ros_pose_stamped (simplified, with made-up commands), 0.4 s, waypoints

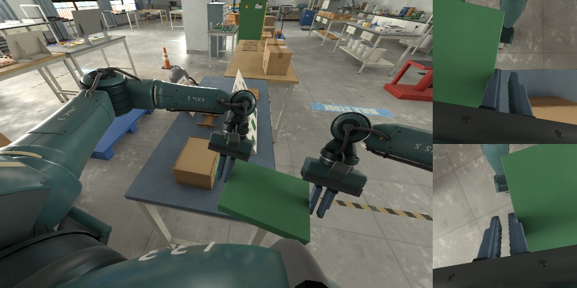R 364 -124 196, -47 0 -88, 2 100 -1, 12. L 363 119 204, -47 2 -88, 1 100 2, 12. Base. Head 23 43. Camera 106 31 583, 67 28 -68, 39 -92 0
right_pose: {position: {x: 0.3641, y: -0.1239, z: 0.1964}, orientation: {x: -0.012, y: -0.970, z: 0.005, w: 0.244}}
right_gripper: {position: 0.0117}
left_pose: {position: {x: 0.3632, y: 0.1186, z: 0.2041}, orientation: {x: -0.005, y: -0.970, z: -0.011, w: 0.242}}
left_gripper: {position: 0.0117}
base: {forward: 0.0000, left: 0.0000, turn_left: 0.000}
head: {pan: 0.398, tilt: 0.749}

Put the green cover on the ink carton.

right_pose: {position: {x: 0.3640, y: -0.1167, z: 0.1982}, orientation: {x: -0.014, y: -0.970, z: -0.005, w: 0.241}}
right_gripper: {position: 0.0139}
left_pose: {position: {x: 0.3628, y: 0.1118, z: 0.2051}, orientation: {x: -0.008, y: -0.970, z: 0.000, w: 0.242}}
left_gripper: {position: 0.0139}
base: {forward: -0.0021, left: 0.0081, turn_left: 0.034}
